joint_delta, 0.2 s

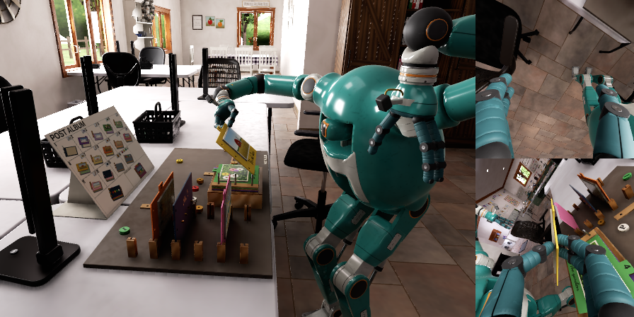R joints 48 89 -24 116 -27 39 -112, 475 -157 985, 21 93 -29, 58 -36 -73, 1, tips 0 -9 144, 12 9 146, -12 9 146. L joints 85 129 -42 120 -55 96 -66, 319 423 1053, 0 0 -100, 0 -100 0, 126, tips 0 75 145, 12 -74 147, -12 -74 147. Torso joints 393. Base. Camera 826 863 1275, -33 -87 -35, -94 35 1

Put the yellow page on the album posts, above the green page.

R471492498454572568553499t500530481i500474486m500475486 L500500500500500500501500
